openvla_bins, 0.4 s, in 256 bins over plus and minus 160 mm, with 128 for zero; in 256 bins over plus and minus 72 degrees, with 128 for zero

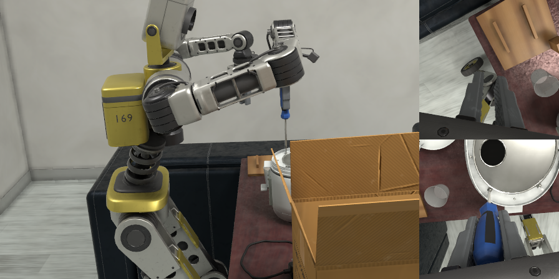R 218 -103 1743, 7 95 29, 6 29 -96, 24. L 122 -134 2088, 6 94 33, 71 19 -67, 15. Base. Camera 817, -7 -94 -33

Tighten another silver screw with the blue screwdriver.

128 130 121 135 148 134 0 128 128 128 128 128 128 34 128 128 128
